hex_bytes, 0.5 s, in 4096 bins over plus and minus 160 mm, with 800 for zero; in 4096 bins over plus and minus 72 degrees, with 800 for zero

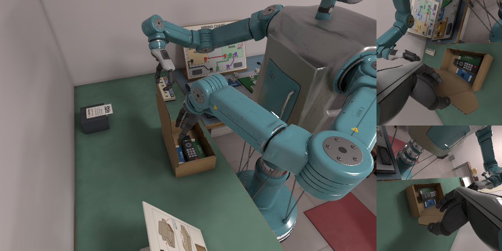R -100 490 790, -27 95 -14, 69 9 -72, 42, tips 15 18 124, 21 75 125, 4 76 125. L -15 484 511, -40 90 -15, 4 -15 -99, 41, tips 15 -19 124, 21 -75 125, 4 -75 125. Base. Camera 728, 1 67 74, 100 -1 0

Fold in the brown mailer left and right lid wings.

64386C86E7C87825BF8F08008008008008008008008008007729888C59077E6B15916800800800800800800800800800800800800
